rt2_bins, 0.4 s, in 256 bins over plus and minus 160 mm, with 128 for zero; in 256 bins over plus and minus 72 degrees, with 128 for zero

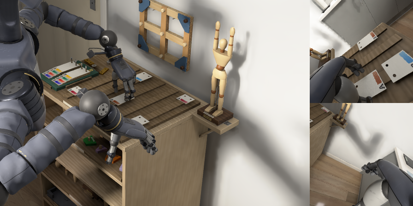R 341 -360 257, 0 0 -100, 94 34 0, 96, tips 15 -12 123, 21 106 124, 4 106 125, -13 107 122, -28 104 102. L 439 292 52, 0 0 -100, -49 87 0, 59, tips 15 -10 125, 24 -84 125, 6 -84 126, -10 -40 66, -21 -39 59. Base. Camera 126 -1453 1109, 21 82 -53, 97 -23 4

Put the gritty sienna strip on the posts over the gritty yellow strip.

0 128 128 128 128 128 128 0 128 128 128 128 128 128 128 128 128 128 128 128 128 128 128 129 129 113 128 128 127 95 128 128 128 128 128 128 128 128 128 128 128 128 128 128 128 128 128 128
